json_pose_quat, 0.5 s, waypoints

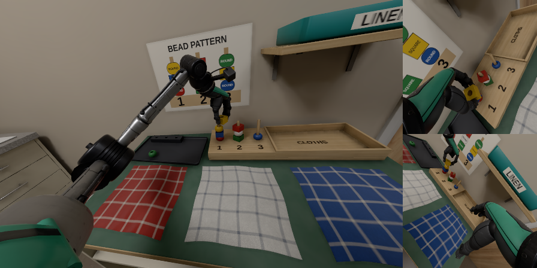R 515 -189 265, 9 0 -100, 74 67 7, 96, tips 15 -12 123, 21 106 124, 4 106 125, -13 107 122, -28 104 102. L 637 251 160, -1 0 -100, -99 15 1, 30, tips 15 -23 125, 24 -67 126, 6 -69 125, -10 -43 56, -22 -42 51. Base. Head 32 17. Camera 201 49 380, 71 50 -50, 50 -85 -14
{"right": {"position": [0.515, -0.189, 0.265], "rotation": [0.041, 0.405, 0.913, 0.020], "gripper": 0.096, "thumb": [0.015, -0.012, 0.123], "index": [0.021, 0.106, 0.124], "middle": [0.004, 0.106, 0.125], "ring": [-0.013, 0.107, 0.122], "little": [-0.028, 0.104, 0.102]}, "left": {"position": [0.637, 0.251, 0.160], "rotation": [0.004, 0.653, -0.757, -0.006], "gripper": 0.030, "thumb": [0.015, -0.023, 0.125], "index": [0.024, -0.067, 0.126], "middle": [0.006, -0.069, 0.125], "ring": [-0.010, -0.043, 0.056], "little": [-0.022, -0.042, 0.051]}, "base": [0.000, 0.000, 0.000], "head": [0.551, 0.299]}

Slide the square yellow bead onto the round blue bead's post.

{"left": {"position": [0.723, 0.130, 0.159], "rotation": [0.002, 0.408, -0.913, -0.001], "gripper": 0.015, "thumb": [0.016, -0.034, 0.123], "index": [0.023, -0.061, 0.125], "middle": [0.006, -0.065, 0.125], "little": [-0.021, -0.041, 0.051]}}
